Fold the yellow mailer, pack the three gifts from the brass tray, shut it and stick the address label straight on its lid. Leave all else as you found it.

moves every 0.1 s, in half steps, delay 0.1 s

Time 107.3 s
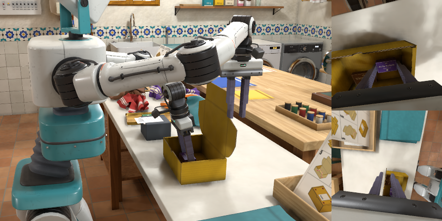C517 R553584517500600500403500476028e517532452 L521641565520598506476499597075e474561627

hold
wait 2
L498460501
L496418500
L493396499
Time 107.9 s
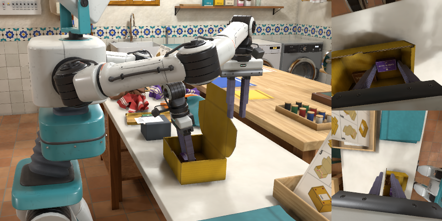C517 R553584517500600500403500476028e517532452 L521640565520598506476499597078e474559627

L490400507500500500518
L480428540501500497500
L470460575502500495500
L465482596502500495500
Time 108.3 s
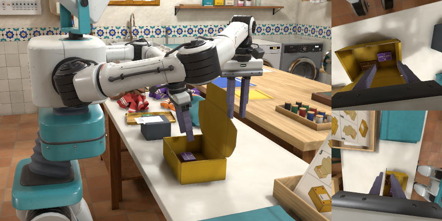C517 R553584517500600500403500476028e517532452 L518617568522597506476500597088e472549633

L462492599502500495500e422490578
L462498599503500494500
L463498601503500494500
L463500601
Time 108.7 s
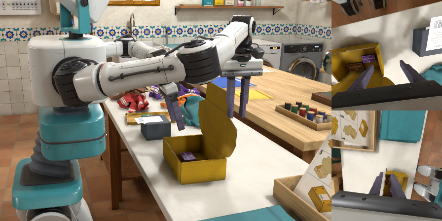C517 R553584517500600500403500476028e517532452 L511615587526596507476500597096e454547650

L464500603
L466500602500500500500
L466502602
L466504602500502504500
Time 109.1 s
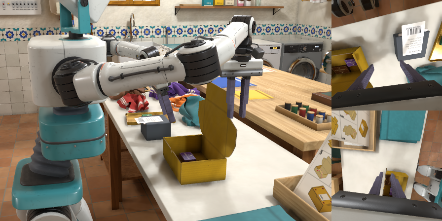C517 R553584517500600500403500476028e517532452 L502614612529595507476500597096e431548661

L466504602
L466504602500500504500
L467504604500500504500
L467504604500502504500
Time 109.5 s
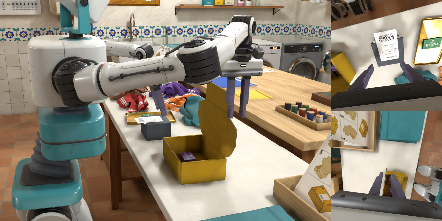C517 R553584517500600500403500476028e517532452 L495615634527596506477500597096e410549664

L466504602500502504500
L466502602
L468502601500502504500
L466504602
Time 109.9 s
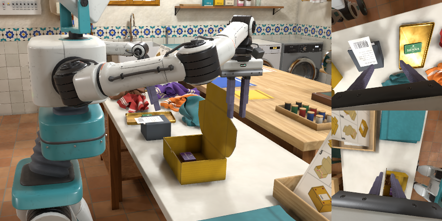C517 R553584517500600500403500476028e517532452 L487616656524597505478500598096e396549663

L468508601500502504500
L470522593
L474538579501500502500
L482552551501500502500
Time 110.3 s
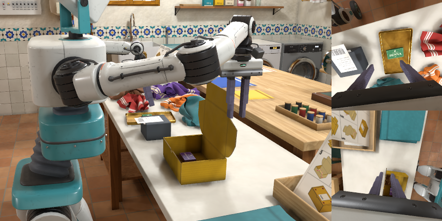C517 R553584517500600500403500476028e517532452 L481617675522598504480500598096e391549662

L493554524
L499536507
hold
hold
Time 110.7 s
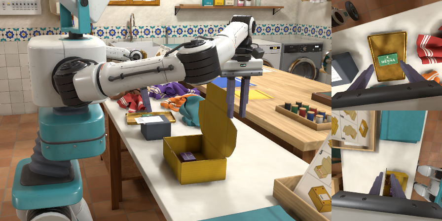C517 R553584517500600500403500476028e517532452 L478628685521598504480500598096e392550663

hold
L503530505500498500500
L508556511500494500500
L506560508
